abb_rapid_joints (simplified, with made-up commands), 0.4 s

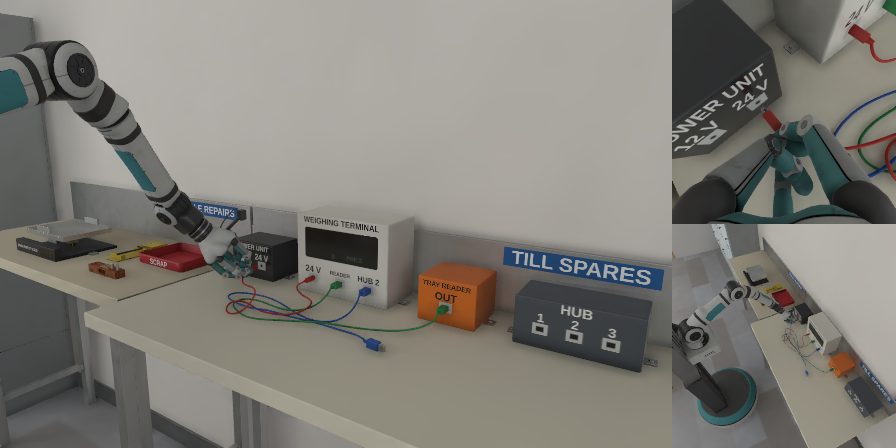R joints -7 64 78 -82 33 -90, 801 -44 41, 52 -48 -71, -79 5 -61, 16, tips 0 31 92, -8 0 128, 6 1 139, -8 7 142, 17 6 110. Torso joints 776. Base. Camera -209 -830 438, 87 45 -21, 46 -89 0
MoveAbsJ [-6.9,63.7,78.2,-81.6,32.7,-90.0], v10, fine, tool0;
g_MoveTo 15.8;
Set_thumb [0.0,30.9,92.0];
Set_index [-8.2,-0.2,128.1];
Set_middle [6.4,1.2,138.5];
Set_ring [-7.8,6.7,142.0];
Set_little [17.3,6.4,110.3];
Set_torso [776.0];
Set_base [0.0,0.0,0.0];

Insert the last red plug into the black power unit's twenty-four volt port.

MoveAbsJ [-6.6,65.0,75.2,-79.2,32.7,-92.6], v30, fine, tool0;
g_MoveTo 16.3;
Set_thumb [0.0,28.4,100.7];
Set_index [-18.2,6.1,112.9];
Set_middle [-12.3,-3.9,126.0];
Set_ring [4.6,-5.2,129.8];
Set_little [18.5,6.1,109.5];
Set_base [0.0,-0.2,0.0];
